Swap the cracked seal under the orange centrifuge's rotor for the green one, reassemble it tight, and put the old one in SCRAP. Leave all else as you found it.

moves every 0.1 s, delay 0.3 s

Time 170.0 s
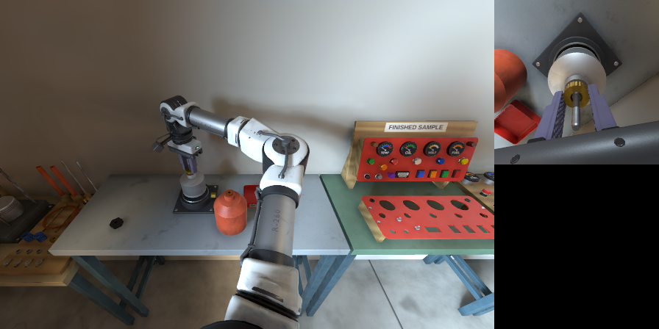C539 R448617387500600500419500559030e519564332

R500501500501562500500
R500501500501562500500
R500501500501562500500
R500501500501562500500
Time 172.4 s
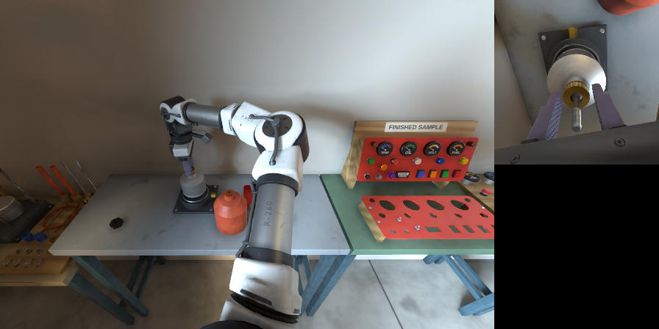C539 R448617387500600500520500402040e516550329

R500500500499439500500
R500500500500439500500
R500500500500438500500
R500500500499439500500
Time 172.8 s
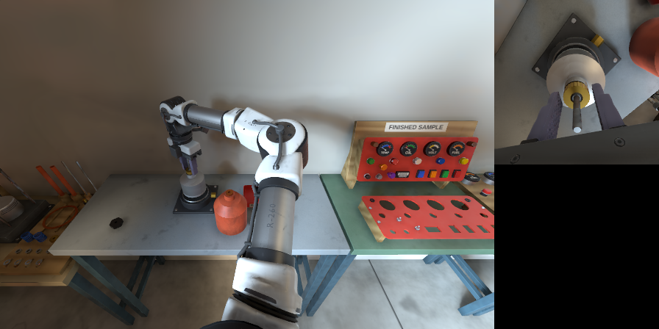C539 R448617387500600500586500449040e518555330

R500500500499439500500
R500500500499439501500
R500500500499439501500
R500500500499439500500
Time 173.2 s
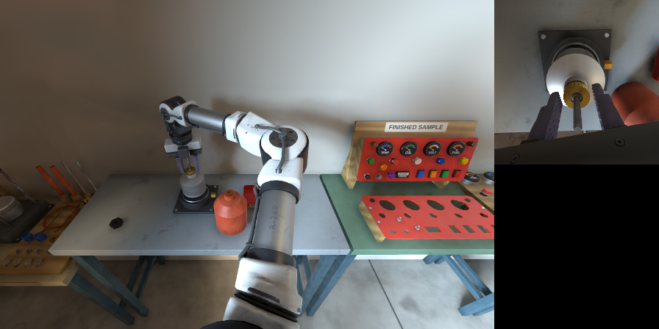C539 R448617387501600500595499530040e518558331

R499500500500439500500
R500500501500439500500
R501500500499439500500
R500500500499438500500
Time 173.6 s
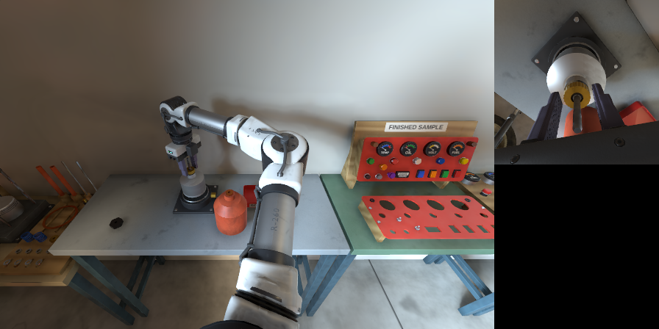C539 R448617387500600500540500591040e519562332

R499500500499438500500
R500500500499439500500
R500500500499439500500
R500501500499439501500
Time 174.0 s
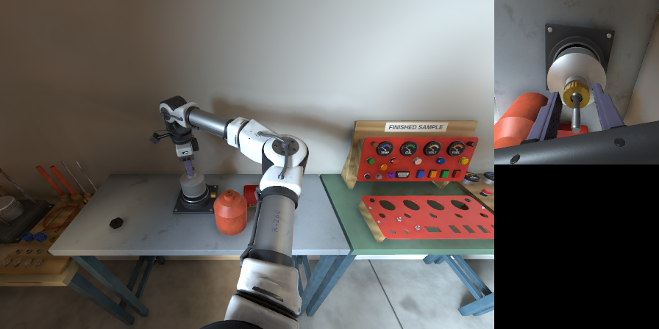C539 R448617387500600500458500591040e519565332

R500501500499439501500
R500500500500439500500
R500499500500443500479
R500500500500462500500
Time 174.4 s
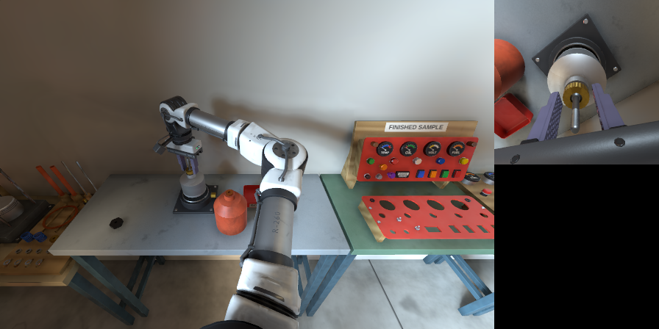C539 R448617387500600500404500529040e519567333

hold
R500500500500497500500
hold
hold
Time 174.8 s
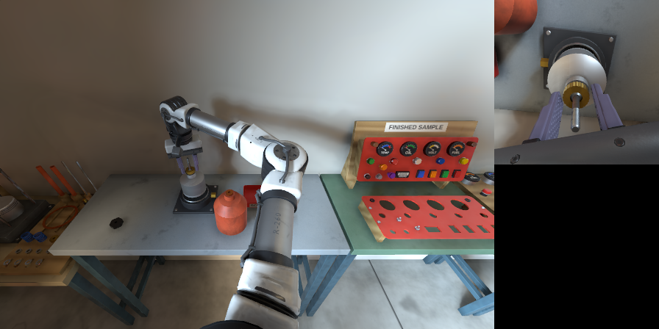C539 R448617387500600500406500466032e520569333

R499500500500504500500
R499500500500524500500
R500500500500545500500
R500500500500558500500
R500500500501561500500
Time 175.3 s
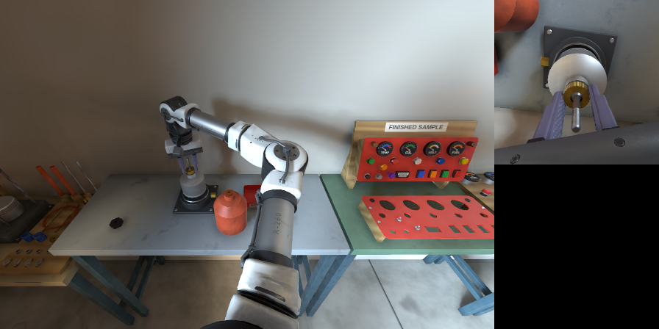C539 R448617387500600500406500466031e519568333

R499500500501562500500
R499500500501561500500
R499500500501561500500
R499500500501561500500
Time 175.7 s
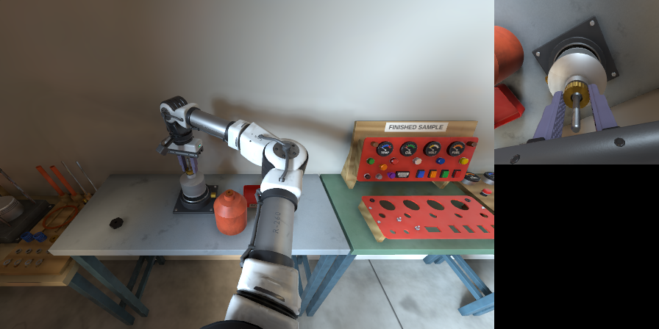C539 R448617387500600500406500535031e519567333

R499500500501561500500
R499500500501561500500
R499500500501561500500
R499500500501562500500
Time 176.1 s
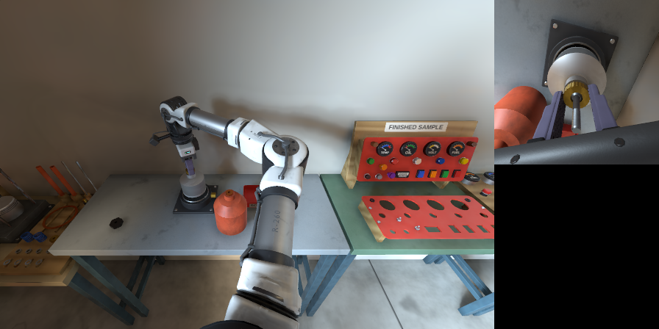C539 R448617387500600500464500593031e519565332

R500500500501562499500
R500500500501561499500e501495498
R500500500501561499500
R500500500501561499500
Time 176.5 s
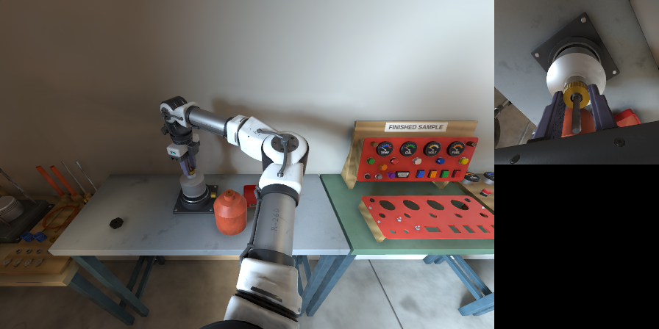C539 R448617387500600499546501589031e519562332

R500500500501561499500
R500500500501561499500
R500500500501561499500
R500500500501561499500
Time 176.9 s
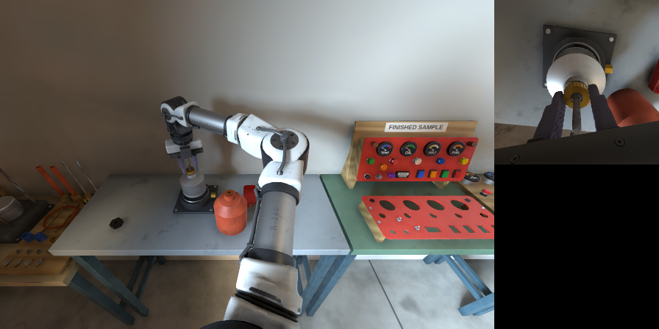C539 R448617387499600499597501524031e519560331

R500500500500562499500
R500500500500562499500
R500500500500561499500
R501500500500557499510
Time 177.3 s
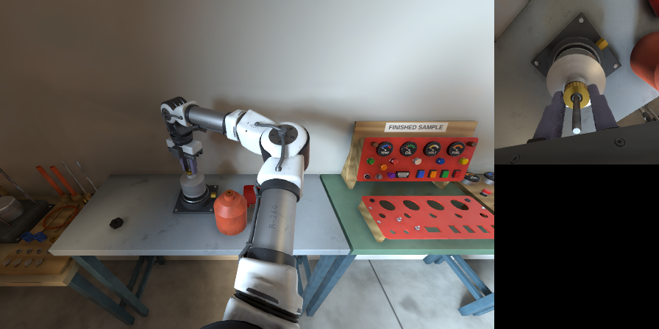C539 R448617387499600500583501444031e518556330

R501500500500538499500
hold
R500500500500503500500
hold
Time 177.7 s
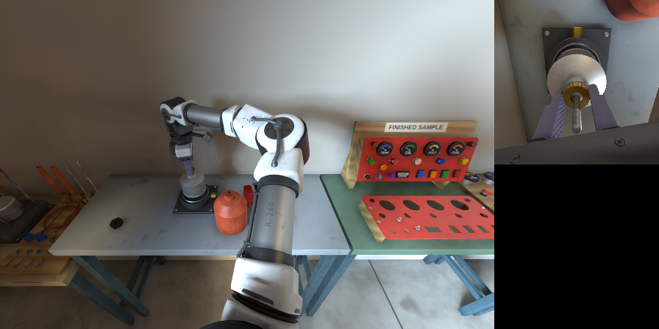C539 R448618387500600500515500401031e517551329

hold
R500500500500476500500
R500500500499453500500
R500501500499440500500
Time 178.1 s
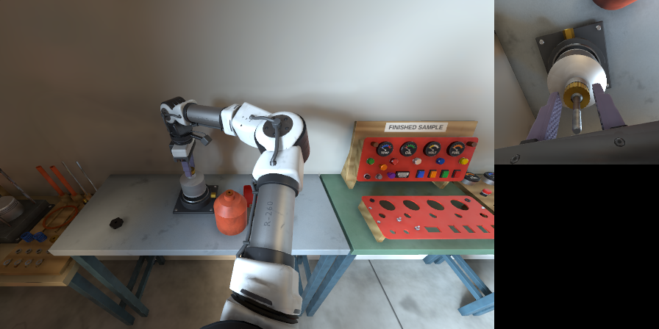C539 R448618387500600500500500400041e517551329

R500500501500439500500
R500500500500439500500
R500500500500439500500
R500500500499439500500
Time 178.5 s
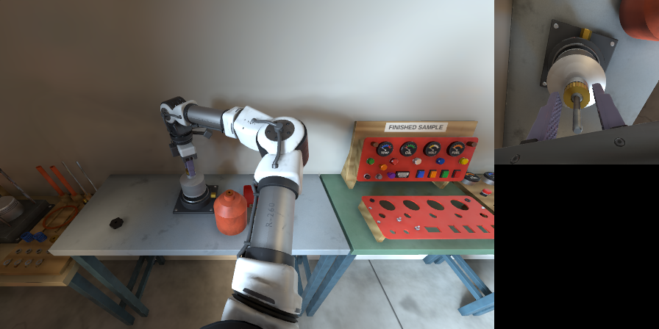C539 R448618387500600500558500418041e517554330

R500500500499439500500
R500500500499439500500
R500500500500439500500
R500500500500439501500
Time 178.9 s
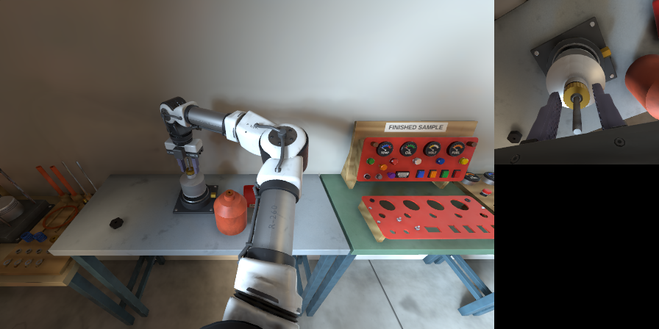C539 R448618387500600500599500489041e518557331

R500500500499438501500
R500501500499438500500
R499500500500439500500
R500500500500439500500
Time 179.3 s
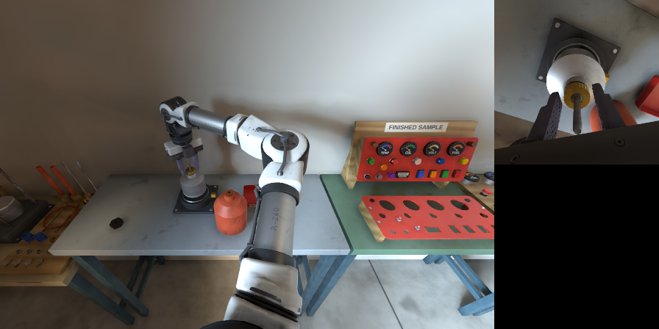C539 R448617387500600500574500567041e519561332

R500500500499439500500
R500500500499439500500
R499500500499439500500
R500500500499439500500
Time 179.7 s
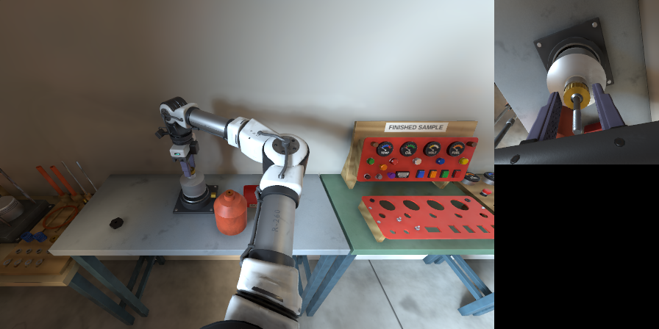C539 R448618387500600500499500600041e519564332

R500500500500439500500
R500500500500439500500
R500500500499439500500
R500500500499439500500
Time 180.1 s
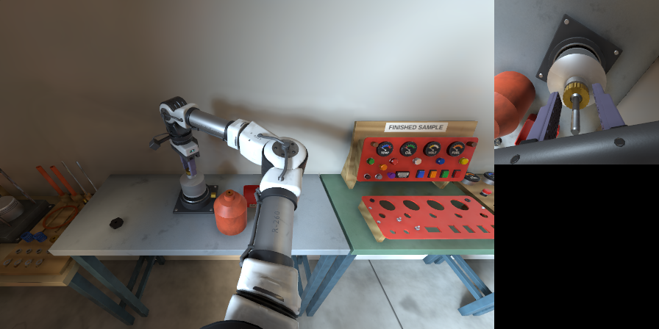C539 R448618387500600500425500566041e519566333

R500500500499443500479
R500500500500462500500
R500500500500484500500
R500500500500497500500
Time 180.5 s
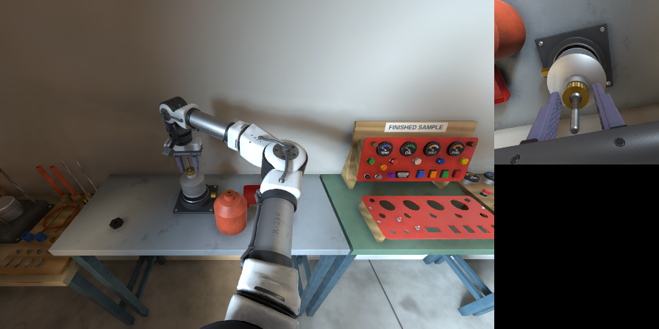C539 R448618387500600500401500488041e519568333

hold
hold
R499500500500504500500
R499500500500523500500
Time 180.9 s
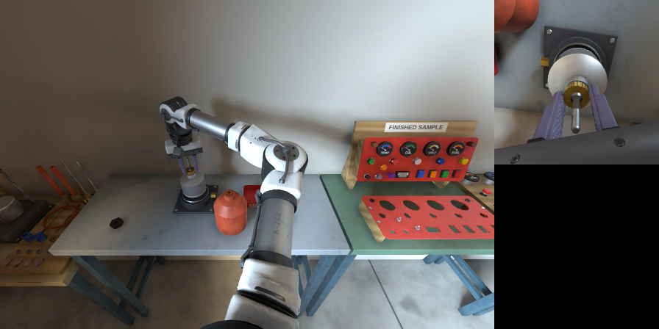C539 R448618387500600500406500465031e519569333

R500500499500545500500
R500500499501558500500
R500500499501561500500
R499500499501562500500
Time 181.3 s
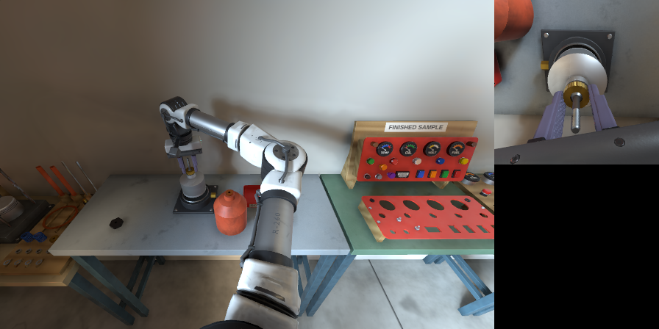C539 R448618387500600500401500484030e519569333

R499500500500562500500
R499500500500561500500
R499500500501561500500
R499500500501562500500
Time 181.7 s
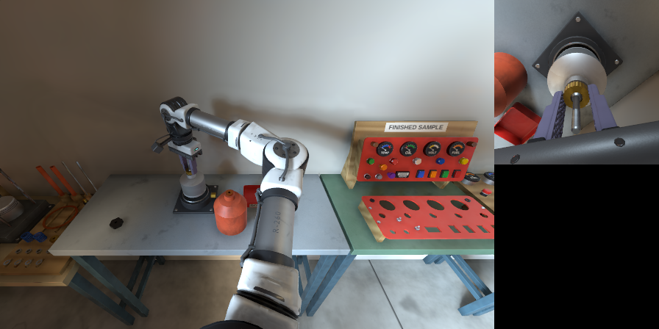C539 R448618387500600500422500563030e520567333

R499500500501562500500
R499500500501561500500
R499500500501561500500e500497499
R499500500501561500500
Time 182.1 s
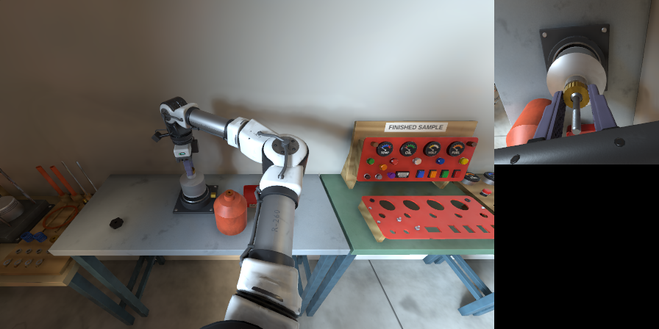C539 R448618387500600500495500600030e519564332

R499500500501561500500
R499500500501561500500
R500500500501561499500
R500500500501561499500
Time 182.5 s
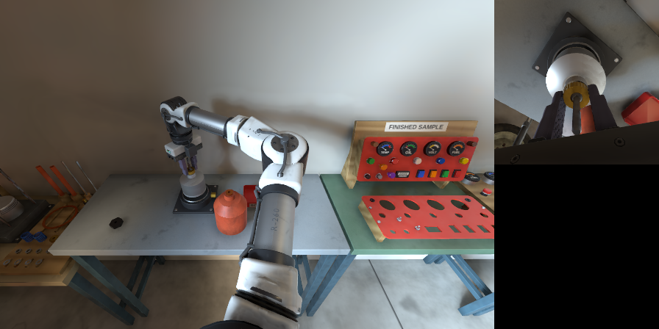C539 R448617387500600499571500570030e519562332

R500500500501561499500
R500500500501562499500
R500500500501562499500
R500500500501561499500
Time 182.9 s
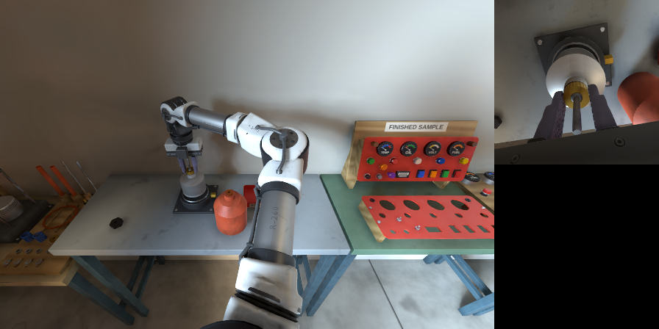C539 R448618387500600500600500494030e519559331

R500500500500561499500
R500500500500561499500
R500500500500558499510
R501500500500538499500
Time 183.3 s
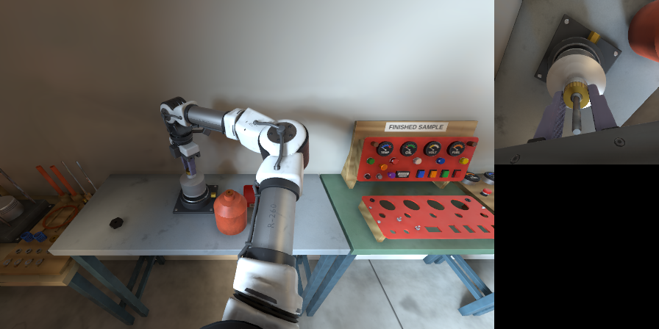C539 R448618387500600500561500421030e518555330

R501500500500516500500
hold
hold
R500500500
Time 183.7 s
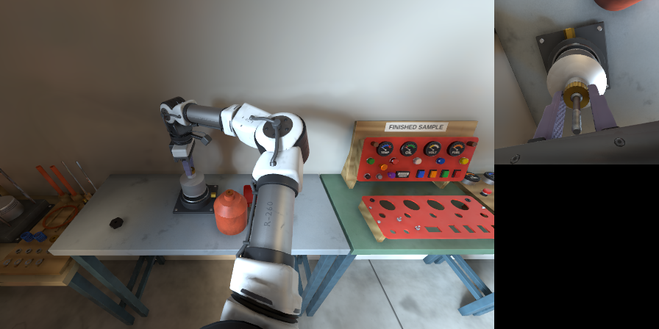C539 R448618387500600500501500400030e517551329

R499500500500496500500
R499500500500477500500
R500500500500455500500
R500500500500442500500
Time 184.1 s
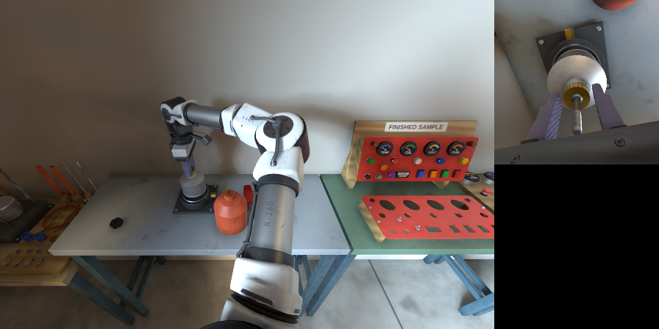C539 R448618387500600500501500400040e517551329

R500500500500439500500
R500500500499439500500
R500500500499439500500
R500500500499439500500
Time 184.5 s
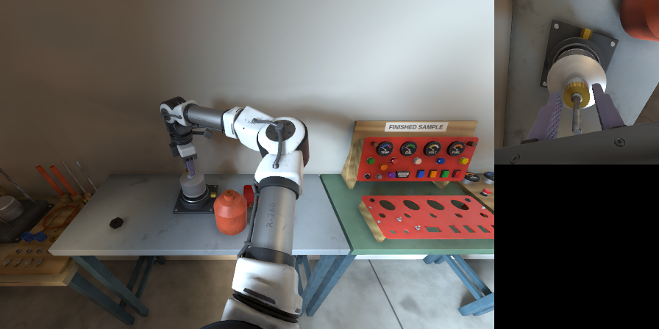C539 R448618387500600500558500418040e518554330

R500501500500438500500
R500500500500439500500
R500500500499439500500
R500500500499439500500
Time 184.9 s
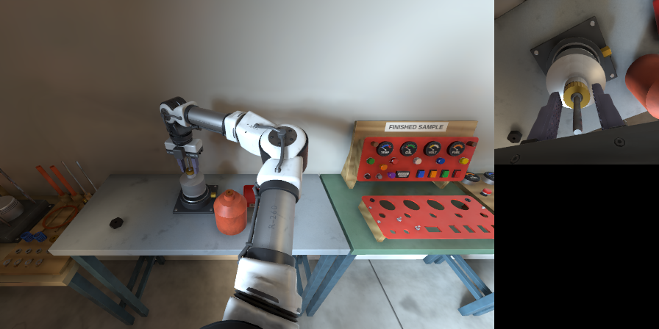C539 R448618387500600500599500489040e518558331

R500500500499439501500
R500500500499439501500
R500500501500439500500
R500501500500439500500
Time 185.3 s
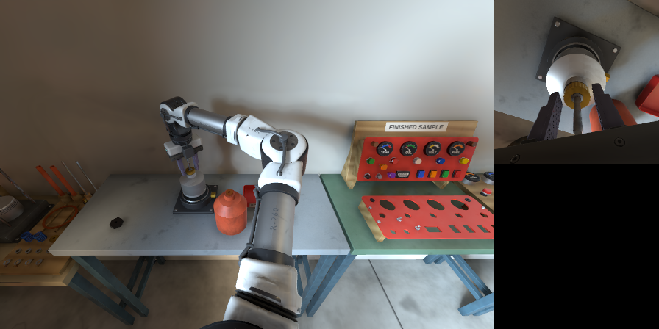C539 R448618387501600500574500567040e519561332

R499500500499439500500
R500500500499439500500
R500500500499438500500
R500500500499438500500
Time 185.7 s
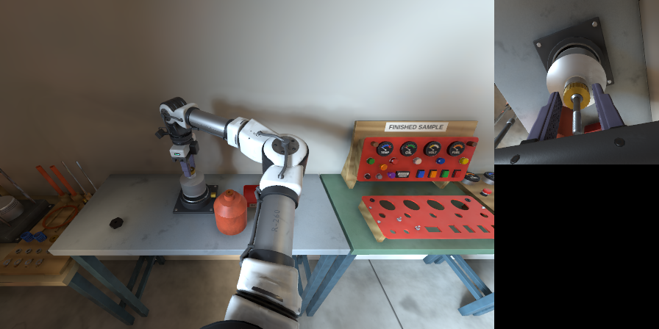C539 R448618387500600500500500600040e519564332

R500500500499439501500
R500500500499439501500
R500500500500439500500
R499500500500439500500
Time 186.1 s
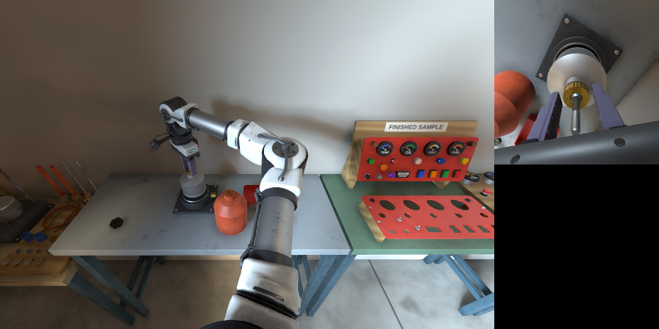C539 R448618387501600500425500566040e519566333

R500500500500443500479
R500500500499462500500
hold
R500500500500497500500
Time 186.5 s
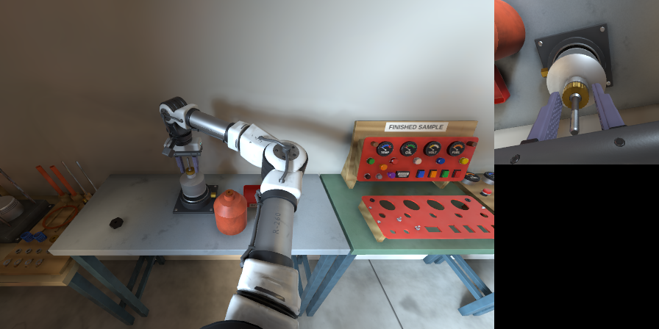C539 R447618387500600500401500488040e519568333

hold
hold
R499500499500524500500
R499500499500548500500
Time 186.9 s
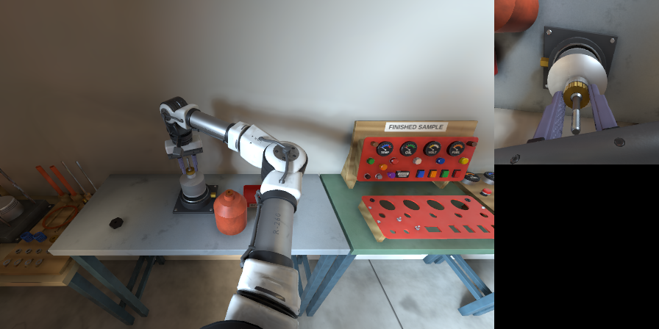C539 R448618387500600500406500465031e519569333

R499500499500562500500
R499500499501563500500
R499500500501563500500
R499500499501562500500
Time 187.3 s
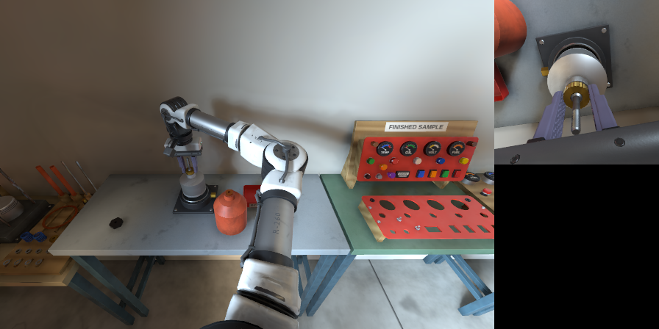C539 R448618387500600500400500505031e519568333

R499500499500562500500
R499500500500563500500
R499500500501563500500
R499500500501563500500
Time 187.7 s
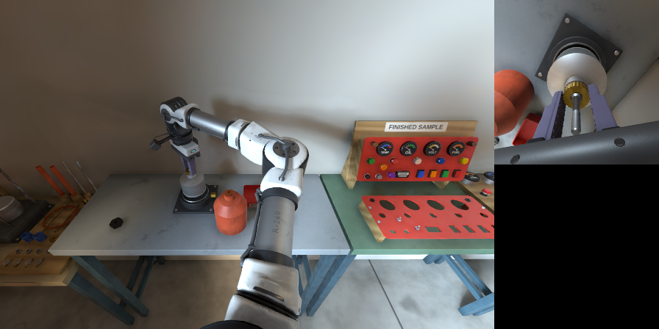C539 R448618387500600500439500579031e519566333

R499500500501562500500
R499500500501562500500e499496500
R499500500501562499500
R499500500501563499500
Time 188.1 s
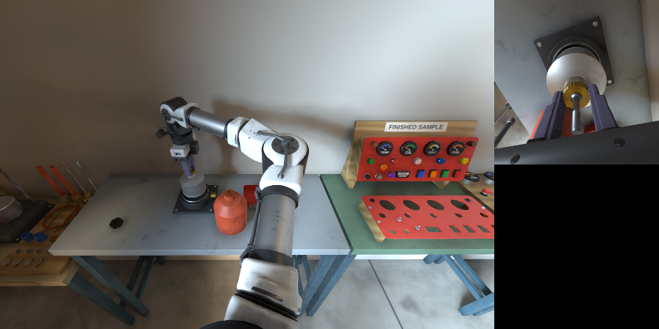C539 R448618387500600500520500598031e519564332

R499500500501563499500
R499500500501562499500
R500500500501557499500
R500500500501551499500
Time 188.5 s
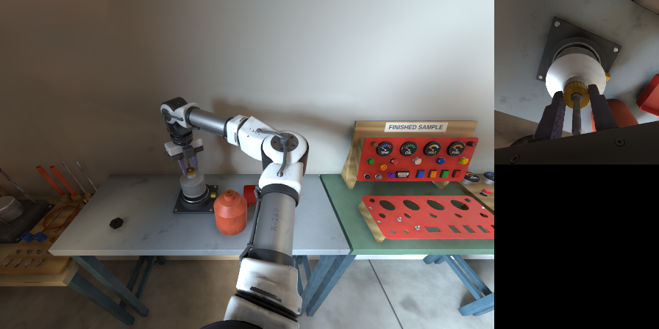C539 R448618387500600499587501549031e519562332

R500500500501545499500
R500500500501541499500
R500500500500536499500
R500500500500533500500
